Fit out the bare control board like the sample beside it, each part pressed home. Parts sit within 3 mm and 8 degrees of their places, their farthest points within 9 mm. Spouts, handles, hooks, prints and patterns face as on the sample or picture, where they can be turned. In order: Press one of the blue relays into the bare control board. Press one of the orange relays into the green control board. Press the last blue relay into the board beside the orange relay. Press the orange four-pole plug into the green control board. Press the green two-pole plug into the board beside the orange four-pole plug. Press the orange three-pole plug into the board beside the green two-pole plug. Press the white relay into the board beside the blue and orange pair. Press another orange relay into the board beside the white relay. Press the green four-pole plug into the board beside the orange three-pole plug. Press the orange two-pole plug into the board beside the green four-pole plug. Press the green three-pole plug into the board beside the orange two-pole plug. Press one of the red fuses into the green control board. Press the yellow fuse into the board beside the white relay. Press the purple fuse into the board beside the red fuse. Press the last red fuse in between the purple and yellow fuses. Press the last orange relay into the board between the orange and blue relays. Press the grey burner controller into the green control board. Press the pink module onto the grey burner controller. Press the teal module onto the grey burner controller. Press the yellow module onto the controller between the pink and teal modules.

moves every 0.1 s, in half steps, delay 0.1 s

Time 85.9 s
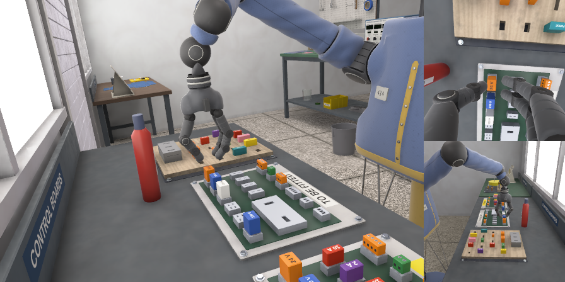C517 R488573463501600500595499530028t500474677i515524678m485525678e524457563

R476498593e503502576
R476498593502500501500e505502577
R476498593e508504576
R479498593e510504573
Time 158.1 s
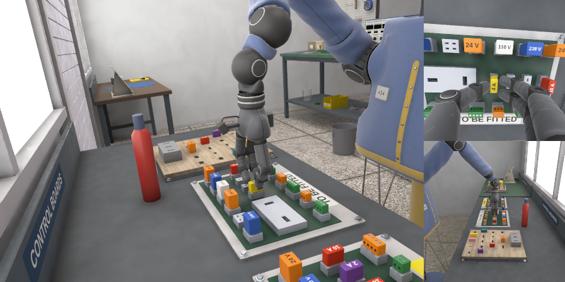C517 R516581433498600504471495596018t500480675i515520678m485520678e545440526

R493452551
R487470586e502474577
R480486606498500499500e496480590
R481494608e490488595
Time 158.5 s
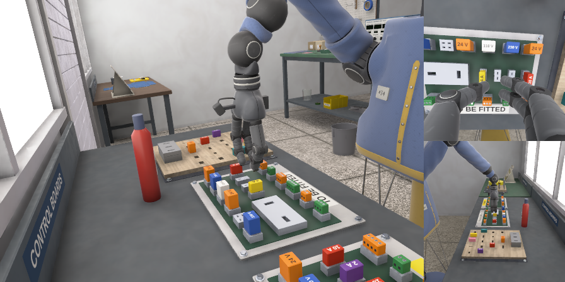C517 R514573444498600504471496596021t500478676i515521678m485521678e547434537

R482498607e470510606
R483498605500500500500e466520608
R482498607e463530616
R485496606e472530610
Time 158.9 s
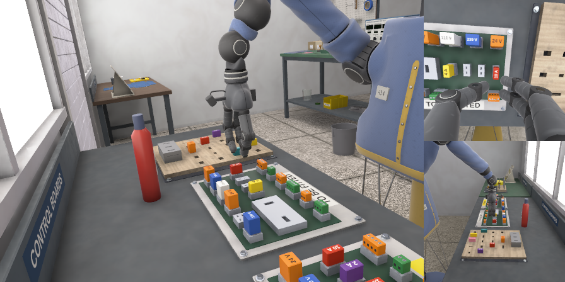C517 R510572467499600502471497596021t500478676i515521678m485521678e543434560

R483498608501498498500e470540616
R483498608e480538613
R481498608e479548617
R483496608502500501500e494540610
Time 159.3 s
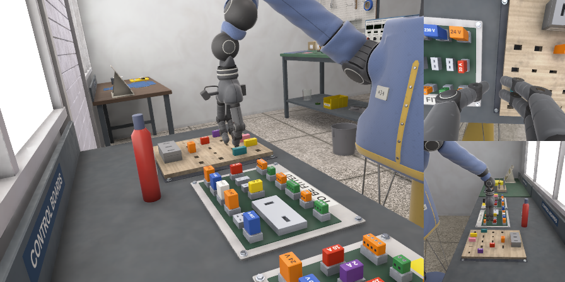C517 R506572489499600501470498595021t500478676i515521678m485521678e538441585

R483496605e498544611
R485498606e501548608
R482498607501500498500e511540603
R482498607e524526595
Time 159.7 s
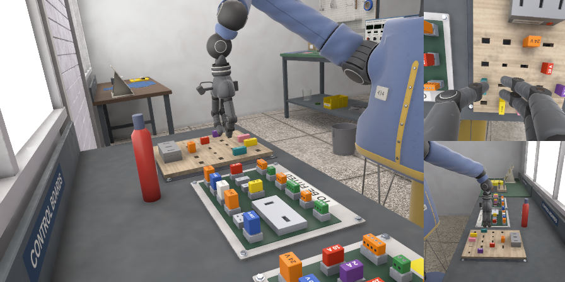C517 R502572512499600501470499595021t500478676i515521678m485521678e538451609

R483496605e532520588
R483496608502500501500e536522588
R483496608e537526587
R483498608500500500500e538528582
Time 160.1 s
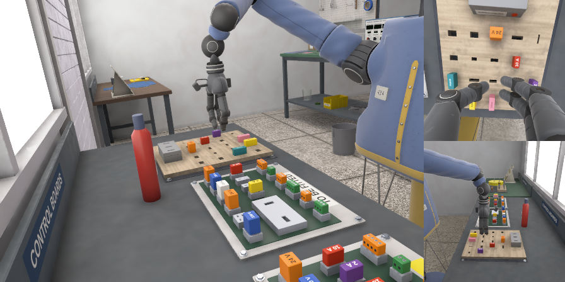C517 R498572535500600500470499595021t500478676i515521678m485521678e545456629

R483502598e533530572
R484508589e528530561
R489520561e515528542
R496526534502498501500
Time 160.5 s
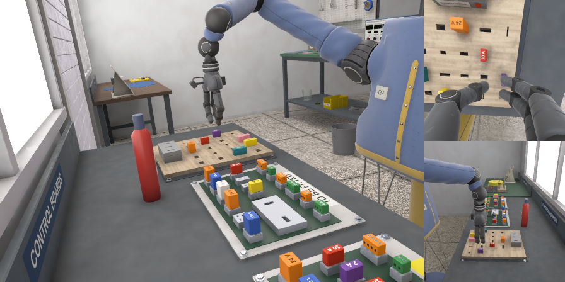C517 R495573557500600499470501595021t500478676i515521678m485521678e553462646

R499522512
R502512501
R503504500
hold
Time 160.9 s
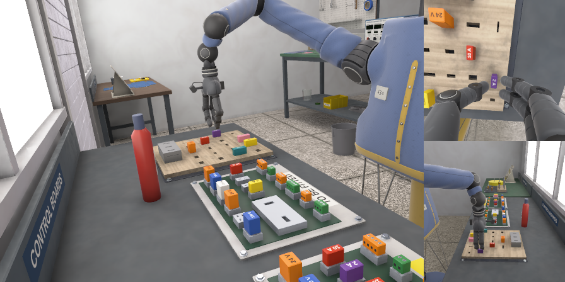C517 R494578561500600500469500595021t500478676i515521678m485521678e553465649

hold
R502498497
hold
hold
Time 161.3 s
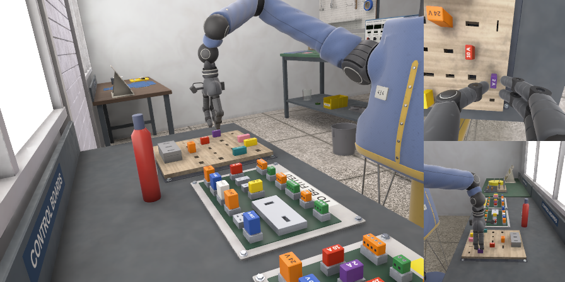C517 R494579562500600500469500595021t500478676i515521678m485521678e553465649

hold
R502496497
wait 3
R504506498
R504514498500502500500
